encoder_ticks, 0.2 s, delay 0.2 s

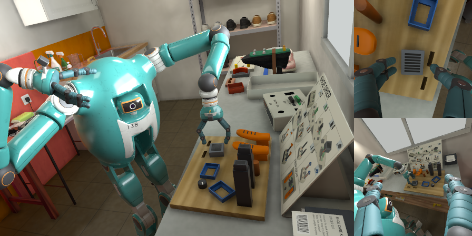R joints 37 67 48 137 -63 85 -53, 295 -225 445, 54 76 -37, 68 -65 -34, 126, tips 0 -75 146, 12 74 147, -12 74 147. L joints 102 64 -98 117 -91 56 -72, 436 134 79, 12 -17 -98, -83 -55 0, 71, tips 0 45 145, 12 -43 146, -12 -43 147. Torso joints 469. Base. Camera 1030 -527 644, -69 57 -44, 70 69 -20
2470,2813,2591,3609,1334,3018,1449,126,0,-75,146,12,74,147,-12,74,147,3214,2777,935,3378,1008,2683,1225,71,0,45,145,12,-43,146,-12,-43,147,469,0,0,2048

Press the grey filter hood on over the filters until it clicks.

2469,2813,2590,3608,1334,3018,1449,126,0,-75,146,12,74,147,-12,74,147,3200,2772,930,3373,991,2673,1229,71,0,45,145,12,-42,146,-12,-43,147,469,0,0,2048
